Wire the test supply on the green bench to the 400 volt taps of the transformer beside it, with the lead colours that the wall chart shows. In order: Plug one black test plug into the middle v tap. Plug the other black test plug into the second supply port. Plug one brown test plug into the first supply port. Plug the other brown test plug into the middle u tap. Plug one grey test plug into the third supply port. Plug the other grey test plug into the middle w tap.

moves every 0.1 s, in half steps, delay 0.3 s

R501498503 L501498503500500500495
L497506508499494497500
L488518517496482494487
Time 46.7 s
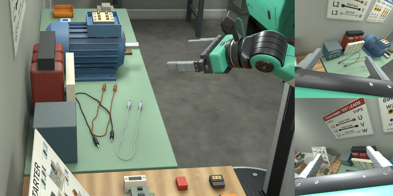C529 R500581659430522432438530573110e530644749 L527619520417529547547490588110e656645500

L480530527494470492500
L475538535493462489500e504446472
L473544541494460487490e478472479
L470546542494458487500e439546510
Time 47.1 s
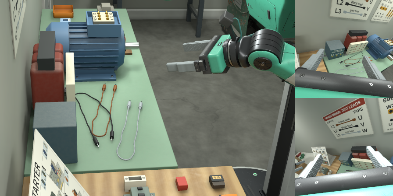C529 R500581659430522432438530573110e530644749 L525622522414532539538490592096e657643499

L469546540497454486490e408596537
L466548543497448484500
L468548542497448484490
L477534534498462489500
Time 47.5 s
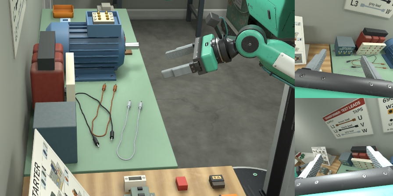C529 R500581659430522432439530573110e530644749 L518632530410542511509492599077e653642497

L490520522501476492500
R506498500 L493512519502486494500e456496499
L491510520501488496500e460440452
L491512514499488496500e464398423
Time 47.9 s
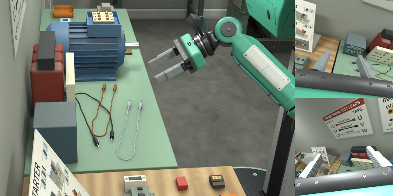C529 R499581659430522432439531573110e530644749 L512641538415550483477494597066e630661508

L491514518500488494500e452382426
L495516515502486494500e445374434
L497520509502482494490e438384452
L493528513503476491500e422418481
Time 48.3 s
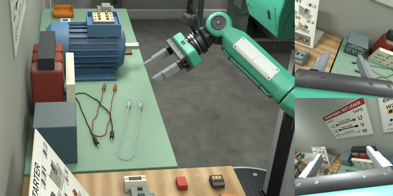C529 R500581659430522432439530573110e530644749 L510644542419553475467494594066e622651501

L490530522503472491500e411468511
L485530529503470491491e408504531
L482540538507464487500e396524552
L476550549508454484491e376516566
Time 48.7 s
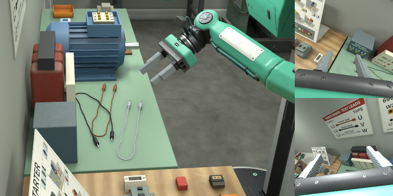C529 R500581659430522432439530573110e530644749 L508649544426557464453495588056e608629492

L473560558510448484500e370506579
L470566566511448487494e378498586
L468578571513448488500e387494591
L465586574513450488497e393488596
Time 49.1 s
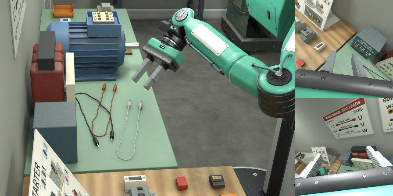C529 R500581659430522432439530573110e530644749 L503658552445566448429496570038e586631501

L462592576513454492500e405484598
L462594578513460494500e417482600
L465592573512466496500e431484598
L466586566510472497500e447496594
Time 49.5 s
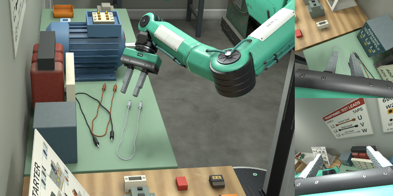C529 R500581659430522432439531573110e530644749 L496676567474574438408499539029e562630520

L473568552509480499500e465512579
L483548536506486500500
L492526516
L499510504
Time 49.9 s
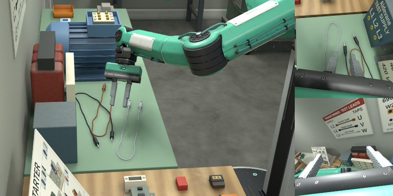C529 R500581659430522432439531573110e530644749 L488695582491579439401500515029e547627541

L503500499502500501500
hold
L501498498
L500508483
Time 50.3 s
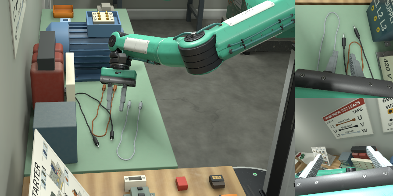C529 R500581659430522432438531573110e530644749 L486700586494580440401500511029e545630549

L500520466500500500496
L499532449
L497538442
L499538449502498501500
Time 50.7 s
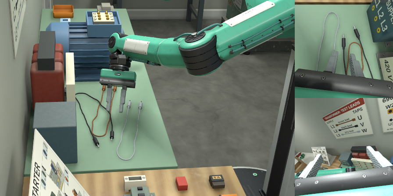C529 R500581659430522432438531573110e530644749 L485702584494580441401500510029e545630548

L501534467
L502528484
L501524492
L501514496
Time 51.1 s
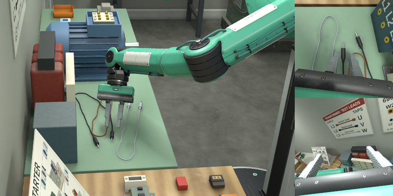C529 R500581659430522432438531573110e530644749 L485710574494581441400500510025e548633544

hold
hold
L503502499500500500475
hold
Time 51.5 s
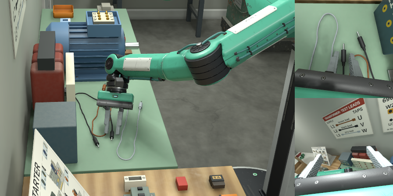C529 R500581659430522432438531573110e530644749 L484714572494581441400500510025e549635544

hold
hold
hold
hold
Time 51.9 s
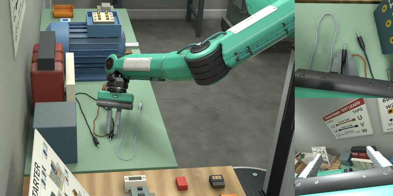C529 R500581659430522432438531573110e530644749 L484714572494581441400499510011e549635544

L504478501501510498500
L500454506501522498500
L491440524500536500500
L486440546500546500500
L480452567498552499500
L477464583500554500500
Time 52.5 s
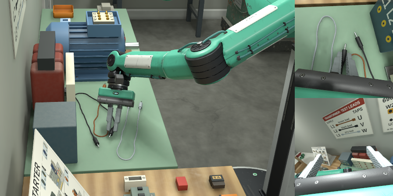C529 R500581659430522432438531573110e530644749 L484710573490581442402500517011e549632541

L476474591500554500500
L475476593500554500500
L477476594500554500500e478474532
L479476594500556500500
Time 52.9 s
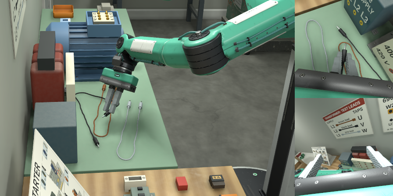C529 R500581659430522432438531573110e530644749 L480700586470580449414500551011e546626541

L477478589502556501500
L477484581502554501500
L473492563501548503500
L471504545499542502500
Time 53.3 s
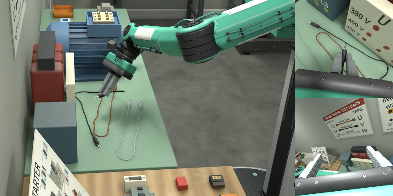C529 R500581659430522432438531573110e530644749 L474695606452580464441501581011e542620548

L473512522500532500500
L478512507500524500500
L489508500
L499502497502504501500
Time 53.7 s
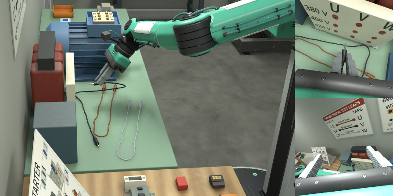C529 R500581659430522432438531573110e530644749 L468694620442580483473501596011e540619552

hold
hold
hold
hold
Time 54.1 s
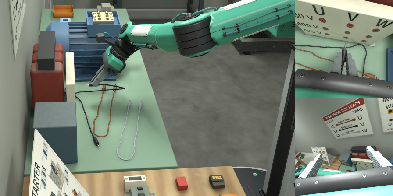C529 R500581659430522432438531573110e530644749 L465696622441580490484501599011e540619551

hold
L505496498
hold
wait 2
L491498497
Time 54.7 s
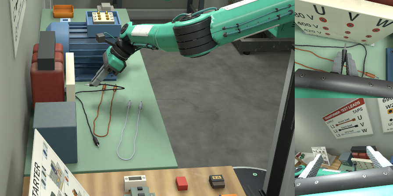C529 R500581659430522432438531573110e530644749 L466696621441580490484500599011e540619551

L478498496
L472498496
L474496497e495496515
L480496495e493492513
L487496495e497498508
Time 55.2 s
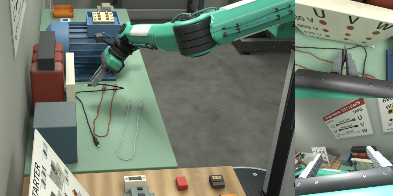C529 R500581659430522432438531573110e530644749 L463696621441580490484500599011e540619552

L491498497e500504506
L491498497e500504506
L489498496e496502511
L487498495
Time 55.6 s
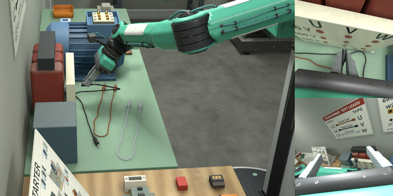C529 R500581659430522432438531573110e530644749 L458696620441580490484501599011e539618554

L485498495
L482498496
L482498496
L480498495
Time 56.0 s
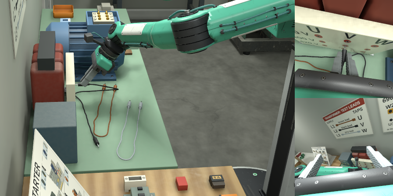C529 R500581659430522432438531573110e530644749 L456696620441580490484500599011e539618555

L475498493
L475498493
hold
hold
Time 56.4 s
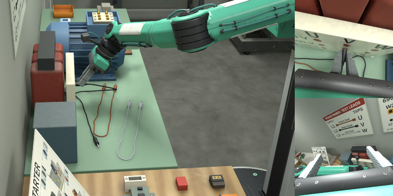C529 R500581659430522432438530573110e530644749 L453696620442581490484501599011e538618557

hold
L491498495
L503498497
L507498498
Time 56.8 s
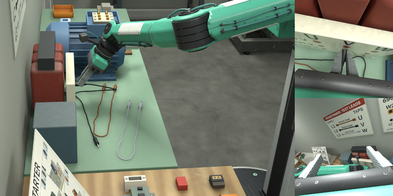C529 R501581659430522432438530573110e530644749 L453696620443582490484501599011e538618557

hold
hold
hold
hold
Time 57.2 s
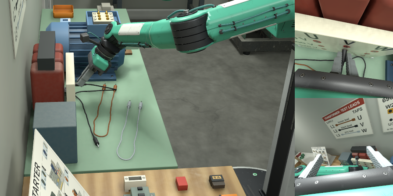C529 R499582659430522432439531573110e530644749 L453696620441581490484500599011e538618556

L503498499
L501498498500500500514
hold
hold
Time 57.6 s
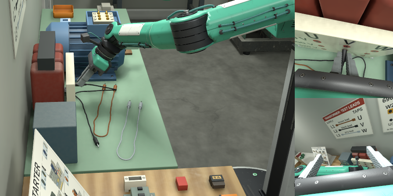C529 R500581659430522432438531573110e530644749 L453696620441580490484500599012e539618556

R503498499
hold
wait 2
L516478502
L532458501500498500503
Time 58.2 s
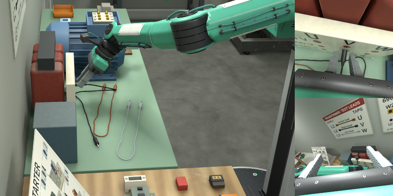C529 R500581659430522432438531573110e530644749 L453696620441580490484500599026e539618556

L543450486499484502500
L546458466499468502503e504482476
L537484451500456500500e504498489
L523508440500450500500e502510501
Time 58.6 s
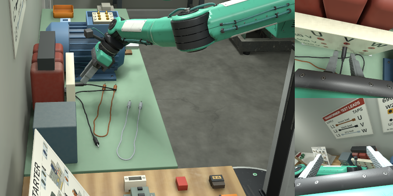C529 R500581659430522432438531573110e530644749 L457690620441580489483500598029e539616554

L517522434500446500500
L517520434500446500504
L519520435499446502500
L519518435499444502500
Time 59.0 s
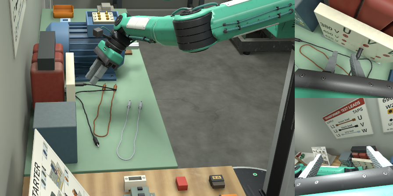C529 R500581659430522432438531573110e530644749 L463688609447580471452500588032e540615550

L518520437499444502500
L519520437498446499500
L520520439498448499500
L522518440499448502500
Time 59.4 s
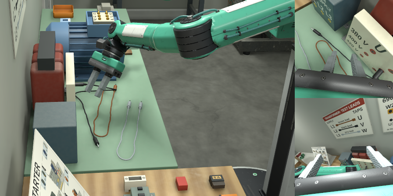C529 R500581659430522432438531573110e530644749 L467693595462579452421500562036e541620551

L520516444499450502500
L518516449498454499500
L513512462498464499500
L511508474500476500500
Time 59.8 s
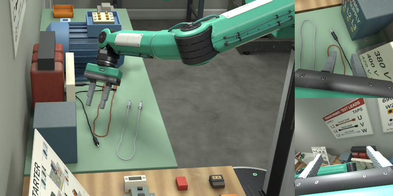C529 R500581659430522432438531573110e530644749 L470698583483579441404499527036e542625552

L507502486
L505498493499496502500
hold
L502498501500500500500
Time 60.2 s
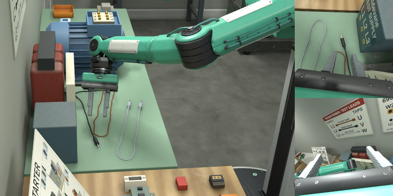C529 R500581659430522432438531573110e530644749 L473700576497579438400500504036e543628553

L501500496
L502510482
L502522465500500500497
L503534450
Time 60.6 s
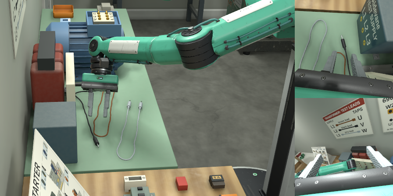C529 R500581659430522432438531573110e530644749 L473700575498579438400500504036e543628553

L503538444
L504538453
L504534470
L503528486
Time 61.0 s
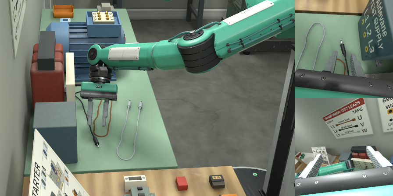C529 R500581659430522432438531573110e530644749 L473706568498579438400500503033e544630551

L502522494
L503512499
hold
hold
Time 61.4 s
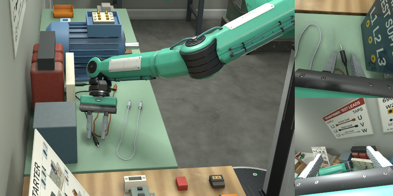C529 R500581659430522432438531573110e530644749 L473713562498579438400500504033e546633549

L503498499503500499467
hold
L503498499500500500500
hold
hold
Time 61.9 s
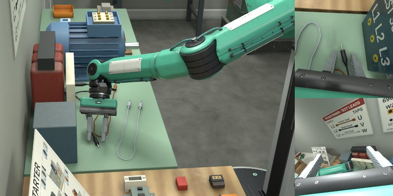C529 R500581659430522432438531573110e530644749 L473714562498579439400500504027e546634550

hold
L506476500500512500500
L511454500500524500500
L515444495502538501500
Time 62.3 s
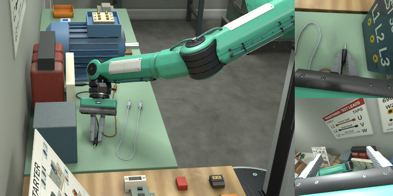C529 R500581659430522432438531573110e530644749 L473714562498579439400500504012e546634550

L516452491502546501500
L514468486500554500500e525462430
L510486484500556500500e527466437
L508496484500556500500
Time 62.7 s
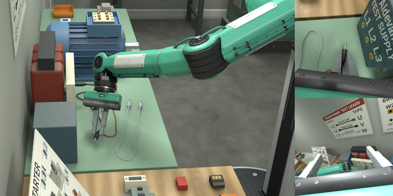C529 R500581659430522432438531573110e530644749 L474707562488579440402500520012e548629540

L508498484500556500500
L508498484501556498500
L510498484501556498500
L507500486502556501500
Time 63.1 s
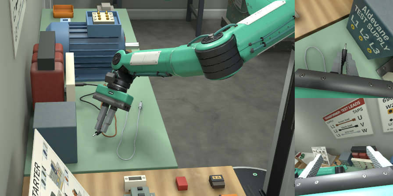C529 R500581659430522432438531573110e530644749 L476703559465579450418500557012e554622526

L502500488502556501500e538476454
L493500491500550500500e523476470
L487502493500544500500e516480480
L482504498500534500500e505490493
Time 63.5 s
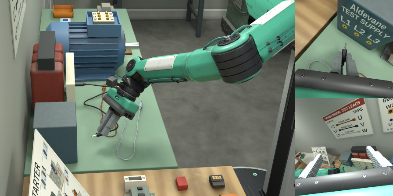C529 R500581659430522432438531573110e530644749 L478703556448579468447500585012e563617513

L482502498502524501500e498492499
L487500500502514501500
hold
hold
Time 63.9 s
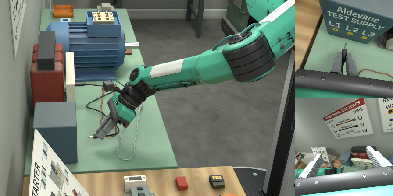C529 R500581659430522432438531573110e530644749 L475704554441579486478500597012e567613508

hold
hold
hold
L501498503
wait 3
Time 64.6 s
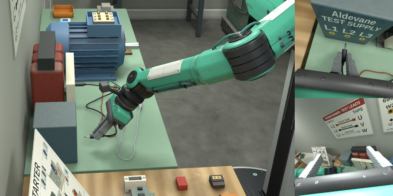C529 R500581659430522432438531573110e530644749 L473704554440579491484499599012e567612508

L496500499498500499500
L490500499
L486500497
L487498500
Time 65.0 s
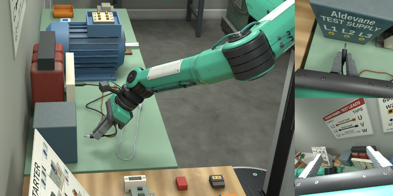C529 R500581659430522432438531573110e530644749 L473704555440579490484499599012e567612508

L487498500
L488498498
L491498497
L491498497
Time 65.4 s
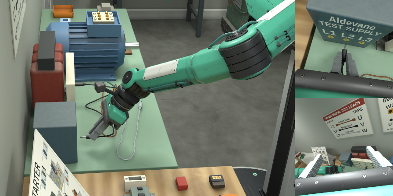C529 R500581659430522432438531573110e530644749 L470705554440580490484500599012e565613510

L488498498
L485498499
L486498497
L482498498499500502500
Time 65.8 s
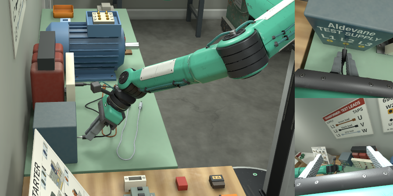C529 R500581659430522432438531573110e530644749 L467705554440580490484500599012e564613511

L480498497
L480498497
L474498495e484498515
L472498494
